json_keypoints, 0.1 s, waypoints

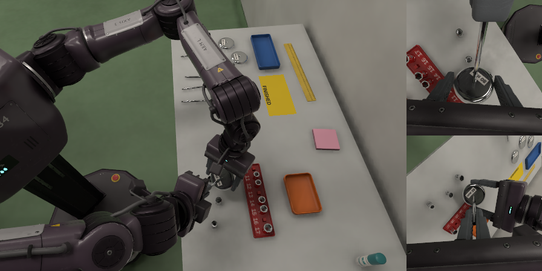R 519 196 1049, 0 64 -77, -16 76 64, 5. L 520 275 958, 0 -25 -97, -100 0 0, 69. Camera 632 39 1623, -30 41 -86, 82 58 -1
{"right": {"points": [519.1, 119.0, 1141.2, 521.4, 186.7, 1041.3, 517.4, 205.7, 1057.3]}, "left": {"points": [519.9, 305.2, 1074.4, 475.5, 275.4, 958.0, 564.8, 275.2, 958.3]}}

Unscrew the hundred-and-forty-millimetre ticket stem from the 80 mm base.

{"right": {"points": [517.8, 118.0, 1141.4, 521.1, 183.0, 1039.2, 516.2, 208.2, 1060.6]}, "left": {"points": [519.9, 305.2, 1074.0, 480.8, 275.6, 957.5, 560.2, 275.5, 957.9]}}
